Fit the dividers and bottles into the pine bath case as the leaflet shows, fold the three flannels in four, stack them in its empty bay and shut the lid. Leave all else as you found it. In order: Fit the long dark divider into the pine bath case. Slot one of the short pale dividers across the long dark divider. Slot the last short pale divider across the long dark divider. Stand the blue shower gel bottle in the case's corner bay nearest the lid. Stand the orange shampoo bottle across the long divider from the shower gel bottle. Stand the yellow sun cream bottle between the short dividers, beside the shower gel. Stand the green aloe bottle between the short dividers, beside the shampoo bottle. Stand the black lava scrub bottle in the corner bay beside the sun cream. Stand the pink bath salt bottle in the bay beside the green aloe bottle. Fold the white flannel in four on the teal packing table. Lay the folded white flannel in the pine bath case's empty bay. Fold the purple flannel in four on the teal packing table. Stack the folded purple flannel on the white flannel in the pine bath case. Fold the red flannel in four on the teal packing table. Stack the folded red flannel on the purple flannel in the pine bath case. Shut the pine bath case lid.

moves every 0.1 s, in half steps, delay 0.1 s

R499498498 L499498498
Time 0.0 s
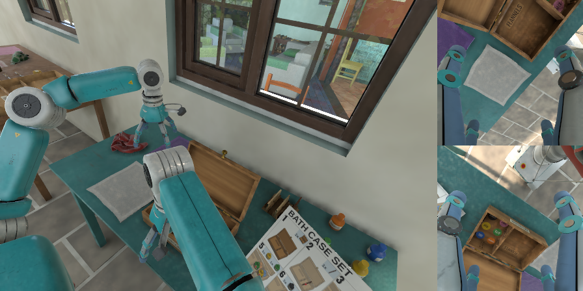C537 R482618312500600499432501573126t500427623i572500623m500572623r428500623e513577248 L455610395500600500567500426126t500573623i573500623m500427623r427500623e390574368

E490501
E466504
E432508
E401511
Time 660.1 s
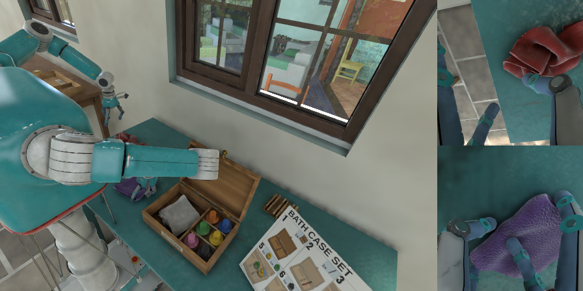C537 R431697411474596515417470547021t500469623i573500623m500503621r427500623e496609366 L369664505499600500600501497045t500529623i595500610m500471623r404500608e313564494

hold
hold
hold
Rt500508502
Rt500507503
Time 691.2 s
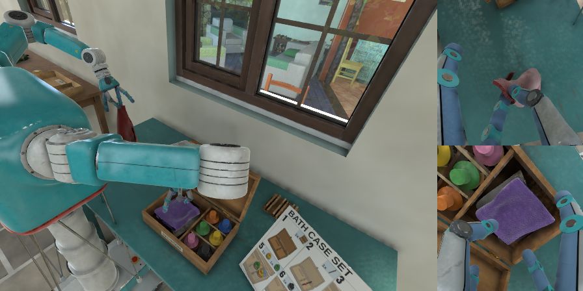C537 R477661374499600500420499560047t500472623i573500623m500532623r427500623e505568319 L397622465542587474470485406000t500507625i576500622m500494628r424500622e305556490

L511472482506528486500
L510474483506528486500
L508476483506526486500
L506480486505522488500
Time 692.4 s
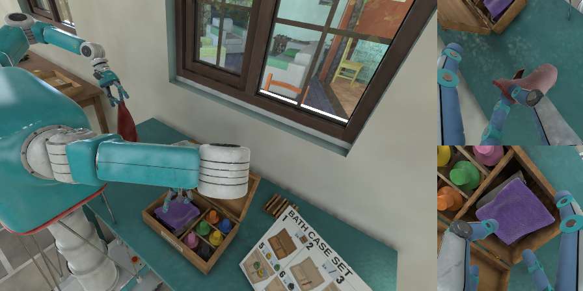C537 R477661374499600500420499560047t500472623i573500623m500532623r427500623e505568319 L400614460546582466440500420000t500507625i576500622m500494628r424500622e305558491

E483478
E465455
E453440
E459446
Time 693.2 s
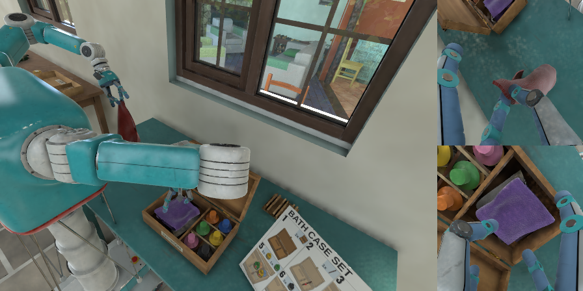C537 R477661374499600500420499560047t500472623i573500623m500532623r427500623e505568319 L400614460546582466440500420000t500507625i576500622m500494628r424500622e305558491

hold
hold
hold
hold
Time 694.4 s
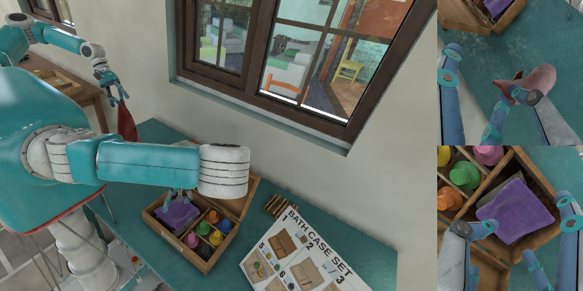C537 R477661374499600500420499560047t500472623i573500623m500532623r427500623e505568319 L400614460546582466440500420000t500507625i576500622m500494628r424500622e305558491

hold
hold
hold
hold
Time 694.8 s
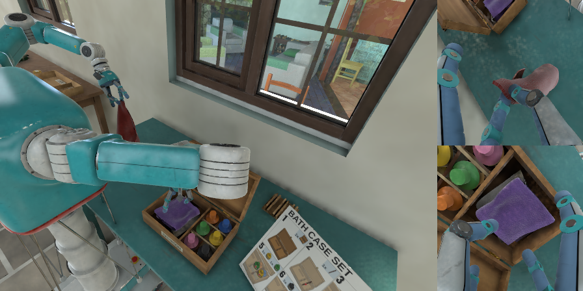C537 R477661374499600500420499560047t500472623i573500623m500532623r427500623e505568319 L400614460546582466440500420000t500507625i576500622m500494628r424500622e305558491

hold
hold
hold
hold
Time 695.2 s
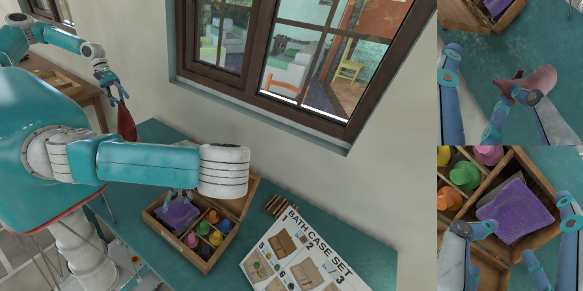C537 R477661374499600500420499560047t500472623i573500623m500532623r427500623e505568319 L400614460546582466440500420000t500507625i576500622m500494628r424500622e305558491

hold
hold
hold
hold
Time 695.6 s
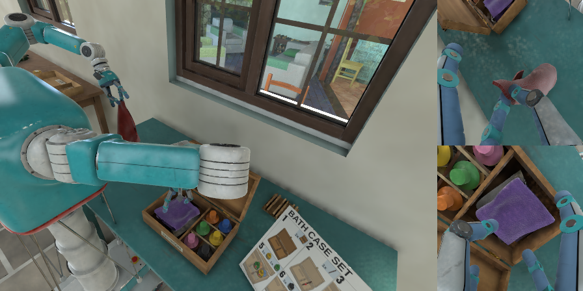C537 R477661374499600500420499560047t500472623i573500623m500532623r427500623e505568319 L400614460546582466440500420000t500507625i576500622m500494628r424500622e305558491

hold
hold
hold
hold
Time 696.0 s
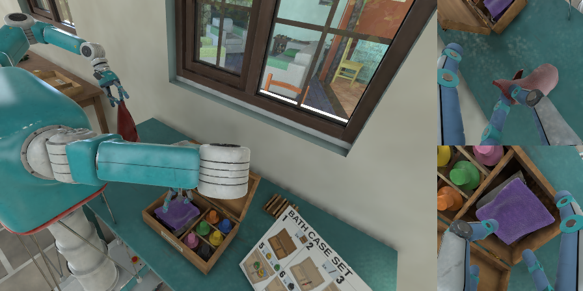C537 R477661374499600500420499560047t500472623i573500623m500532623r427500623e505568319 L400614460546582466440500420000t500507625i576500622m500494628r424500622e305558491

hold
hold
hold
hold
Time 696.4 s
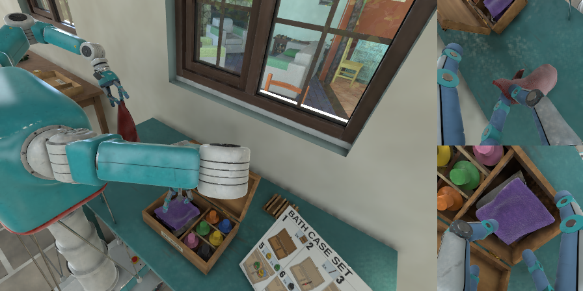C537 R477661374499600500420499560047t500472623i573500623m500532623r427500623e505568319 L400614460546582466440500420000t500507625i576500622m500494628r424500622e305558491

Rt500501500i505500498m500499500r495500498
R495498503500498500500t500502500i523500486m500495500r476500485
R490496507i523500486
R483496516502496499500t500502499m500497499r483500488
R475496525503496501500t500509497i504500497m500489496r496500497
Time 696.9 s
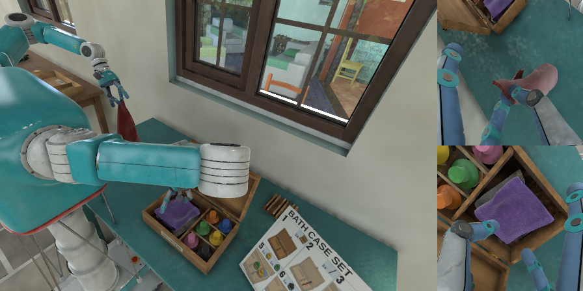C537 R476661374499600500420499559042t500473623i589500614m500529623r411500614e506569320 L400614460546582466440500420000t500507625i576500622m500494628r424500622e305558491

R466494534503494501500t500499500i502500498m500499500r498500498
R459494542504492500500t500498501
R454494549504492500500e504510572
R450492551504492500500r497500498
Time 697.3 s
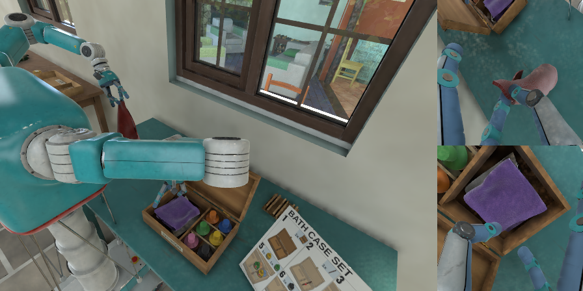C537 R469661382499600503417498556036t500475622i595500610m500524622r406500610e507571329 L400614460546582466440500420000t500507625i576500622m500494628r424500622e305558491

R448492552504490500500
R448494552505490502500
R452494550507490501500r499500499
R454494549507490501500
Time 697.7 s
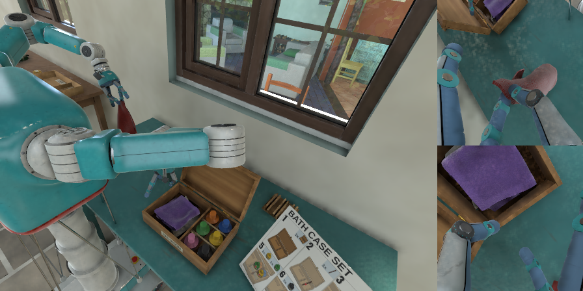C537 R459660393499600506413496550039t500474623i596500609m500526623r404500609e507574346 L400614460546582466440500420000t500507625i576500622m500494628r424500622e305558491

R454494547512490501500
R460496544516488501500
R464498539521488500500
R468500537525488500500
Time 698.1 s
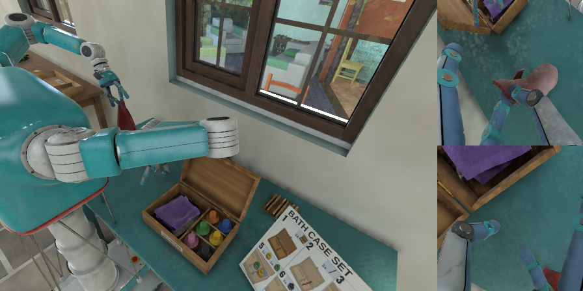C537 R449659404498599514410492542039t500474623i596500609m500526623r404500608e504577357 L400614460546582466440500420000t500507625i576500622m500494628r424500622e305558491

R470500534528486501500
R475500534530486500500e496520509
R474502532530486500500e498526505
R474502532531486499500 Le504494498
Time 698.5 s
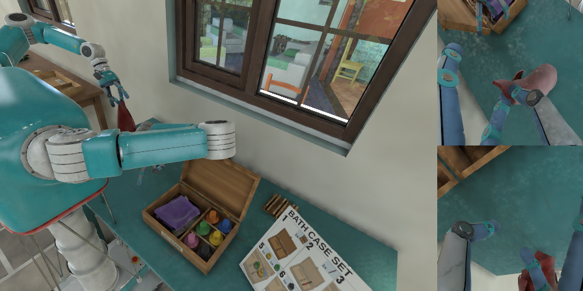C537 R443660412495594532406485531039t500474623i596500609m500526623r404500608e503582360 L400614460546582466440500420000t500507625i576500622m500494628r424500622e305558491

R474502532532486501500
R477502533532486501500
R477502533531486499500
R476500531531486499500
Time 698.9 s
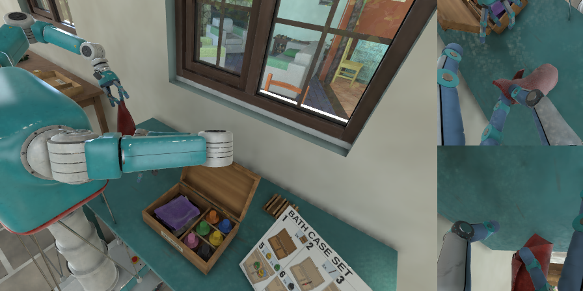C537 R438660420490585552404479516039t500474623i596500609m500526623r404500608e503590360 L400614460546582466440500420000t500507625i576500622m500494628r424500622e305557491

R476500528531488499500
R479500525530490498500
R479500520532492497500
R480500517534492496500
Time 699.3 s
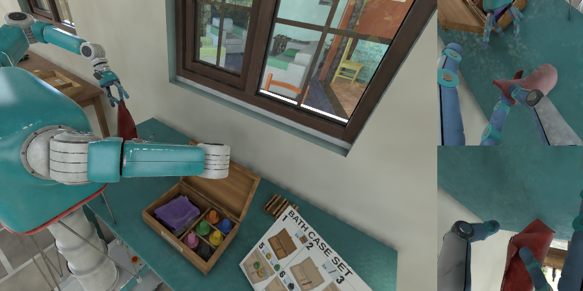C537 R432661427485571569403477502039t500474623i596500609m500526623r404500608e502600358 L400614460546582466440500420000t500507625i576500622m500494628r424500622e305557491

R482500516534494496500
R482498514533494494500
R482498514533494494500
R482498514533494494500e483550480
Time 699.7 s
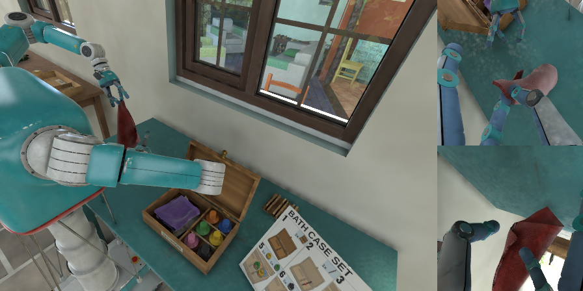C537 R428661431483553583402481492039t500474623i596500609m500526623r404500608e499612354 L400614460546582466440500420000t500507625i576500622m500494628r424500622e305557491

R482498514534496496500e479550482
R482498514534494496500
R482498514533494494500
R481498512533494494500
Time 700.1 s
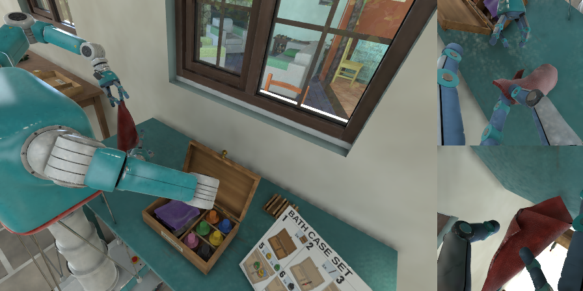C537 R425660435481532593402488484039t500474623i596500609m500526623r404500608e495623350 L400614460546582466440500420000t500507625i576500622m500494628r424500622e305557491

R481498512533496494500
R484498513531496495500
R488498511525496496500
R490498507519496497500
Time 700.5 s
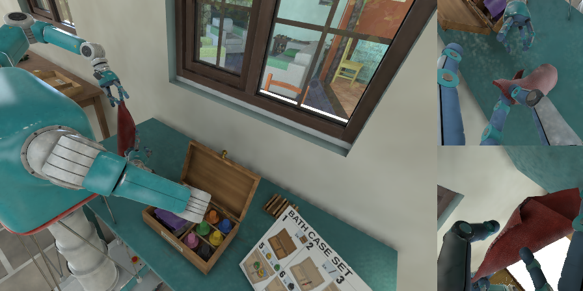C537 R421660438479510597402496479039t500474623i596500609m500526623r404500608e489632346 L400614460546582466440500420000t500507625i576500622m500494628r424500622e305557491

R493498504512498498500
R496498502508500498500
hold
hold
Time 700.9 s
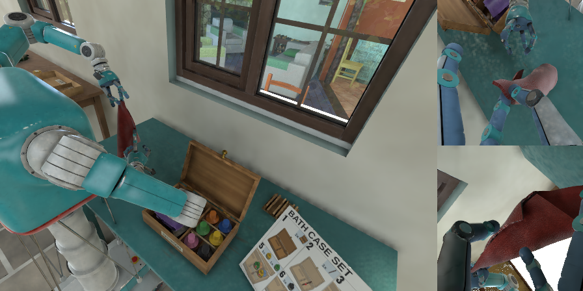C537 R419660439477501597403500477039t500474623i596500609m500526623r404500608e486636345 L400614460546582466440500420000t500507625i576500622m500494628r424500622e305557491

hold
hold
R496496502
R496496505
R494498510
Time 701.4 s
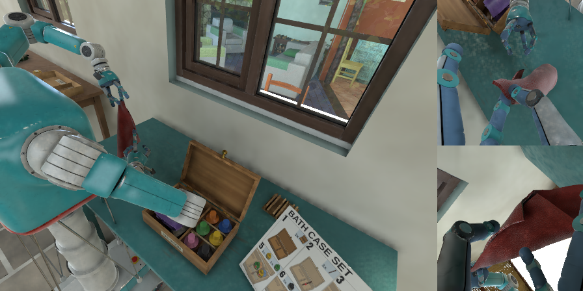C537 R419660439477500597403500477039t500474623i596500609m500526623r404500608e486636345 L400614460546582466440500420000t500507625i576500622m500494628r424500622e305557491

R492498515e495498521
R491498521
R489498526
R487498532501498502500
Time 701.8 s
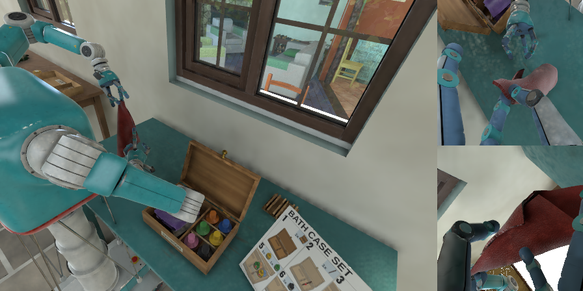C537 R418660443477500597403500477039t500474623i596500609m500526623r404500608e485636349 L400614460546582466440500420000t500507625i576500622m500494628r424500622e305557491

R490498532
R494498532
R499498532
R502498530
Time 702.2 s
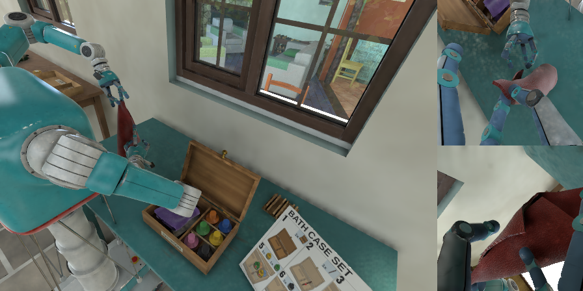C537 R416660450476499597403500476039t500474623i596500609m500526623r404500608e482637354 L400614460546582466440500420000t500507625i576500622m500494628r424500622e305557491

R508498528
R508498523
R507498517
R504498512
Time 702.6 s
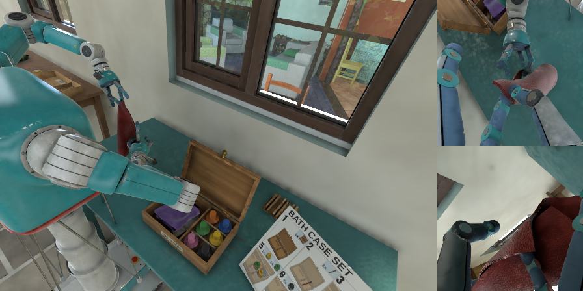C537 R417660456476499597403500476039t500474623i596500609m500526623r404500608e481636358 L400614460546582466440500420000t500507625i576500622m500494628r424500622e305557491

R503496505
R501496502
R500498500
hold
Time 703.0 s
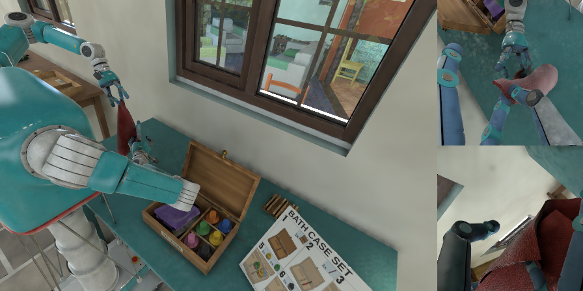C537 R418660458476499597403500476039t500474623i596500609m500526623r404500608e481636359 L400614460546582466440500420000t500507625i576500622m500494628r424500622e305557491

hold
Rt500504500m500497500
R496498497t500505500m500496500
Rt500505500m500496500
R495496498t500505500m500496500
R495496498t500505500m500496500
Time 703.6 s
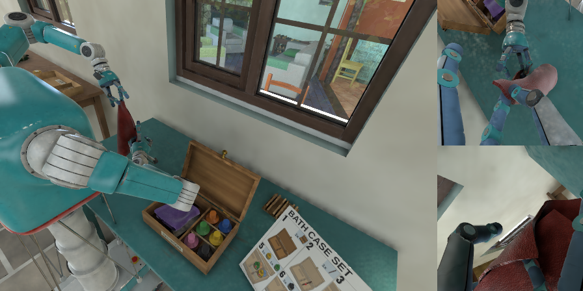C537 R418660458476500597403500476031t500479623i596500609m500523623r404500608e480636359 L400614460546582466440500420000t500507625i576500622m500494628r424500622e305557491

Rt500505500m500496500
R496498497t500505500m500496500
R495498496t500505500m500496500
R495498496t500505500m500496500
